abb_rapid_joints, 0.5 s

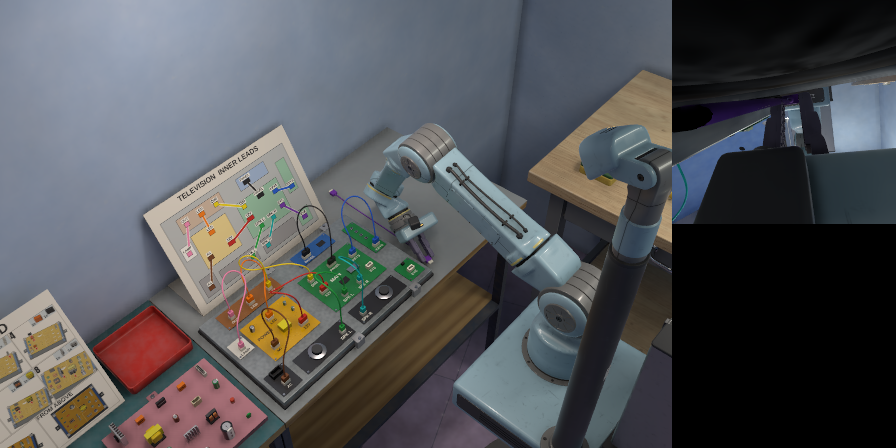R joints 0 62 -12 89 -20 99 -38, 474 -46 15, -78 14 -62, -17 -99 0, 15. Torso joints 573. Base. Camera -267 877 1343, 53 -46 -71, -71 -70 -7
MoveAbsJ [-0.2,61.9,-11.8,89.2,-20.4,99.2,-37.6], vmax, fine, tool0;
g_MoveTo 15.1;
Set_torso [572.8];
Set_base [0.0,0.0,0.0];

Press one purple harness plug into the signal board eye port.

MoveAbsJ [-0.9,49.2,-12.4,89.0,-25.3,104.3,-39.2], vmax, fine, tool0;
g_MoveTo 0.0;
